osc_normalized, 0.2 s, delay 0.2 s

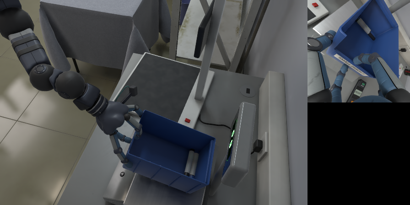R 482 -195 969, 68 1 -73, 1 -100 0, 145, tips 0 -71 146, -7 0 135, -1 90 143, -52 0 147. Base. Camera 625 -530 1610, -17 58 -79, 96 28 0

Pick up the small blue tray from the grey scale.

[0.020, 0.000, -0.115, -0.015, -0.141, -0.022, -0.73, 0.000, 0.000, 0.000, 0.000, 0.000, 0.000, 0.000, 0.000, 0.000, 0.000, 0.000, 0.000, 0.000, 0.000, 0.000]
